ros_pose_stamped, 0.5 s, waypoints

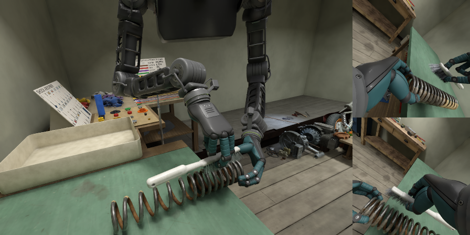R 483 -76 944, 4 1 -100, 96 27 4, 11, tips 15 33 124, 24 59 125, 6 59 125, -10 43 56. L 430 -6 863, 28 -93 -23, -89 -34 31, 55, tips 14 -11 124, 21 -81 125, 4 -82 125, -13 -81 121. Base. Camera 810 -206 1182, -93 11 -35, 14 99 -7
right_pose: {position: {x: 0.4827, y: -0.0761, z: 0.9443}, orientation: {x: 0.605, y: 0.796, z: 0.014, w: 0.012}}
right_gripper: {position: 0.0110}
right_thumb: {thumb_x: 0.0152, thumb_y: 0.0331, thumb_z: 0.1242}
right_index: {index_x: 0.0236, index_y: 0.0588, index_z: 0.1254}
right_middle: {middle_x: 0.0057, middle_y: 0.0594, middle_z: 0.1251}
right_ring: {ring_x: -0.0102, ring_y: 0.0427, ring_z: 0.0555}
left_pose: {position: {x: 0.4300, y: -0.0061, z: 0.8629}, orientation: {x: 0.697, y: -0.360, z: 0.430, w: 0.447}}
left_gripper: {position: 0.0550}
left_thumb: {thumb_x: 0.0143, thumb_y: -0.0112, thumb_z: 0.1242}
left_index: {index_x: 0.0207, index_y: -0.0805, index_z: 0.1253}
left_middle: {middle_x: 0.0040, middle_y: -0.0819, middle_z: 0.1253}
left_ring: {ring_x: -0.0126, ring_y: -0.0812, ring_z: 0.1213}
base: {forward: 0.0000, left: 0.0000, turn_left: 0.000}

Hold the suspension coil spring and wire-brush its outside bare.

right_pose: {position: {x: 0.4825, y: -0.0764, z: 0.9445}, orientation: {x: 0.605, y: 0.796, z: 0.014, w: 0.012}}
right_gripper: {position: 0.0001}
right_thumb: {thumb_x: 0.0182, thumb_y: 0.0553, thumb_z: 0.1161}
right_index: {index_x: 0.0210, index_y: 0.0455, index_z: 0.1203}
right_middle: {middle_x: 0.0054, middle_y: 0.0512, middle_z: 0.1216}
right_ring: {ring_x: -0.0102, ring_y: 0.0425, ring_z: 0.0561}
left_pose: {position: {x: 0.4312, y: -0.0054, z: 0.8620}, orientation: {x: 0.707, y: -0.345, z: 0.413, w: 0.460}}
left_gripper: {position: 0.0405}
left_thumb: {thumb_x: 0.0164, thumb_y: -0.0283, thumb_z: 0.1222}
left_index: {index_x: 0.0198, index_y: -0.0699, index_z: 0.1237}
left_middle: {middle_x: 0.0040, middle_y: -0.0770, middle_z: 0.1243}
left_ring: {ring_x: -0.0123, ring_y: -0.0775, ring_z: 0.1206}
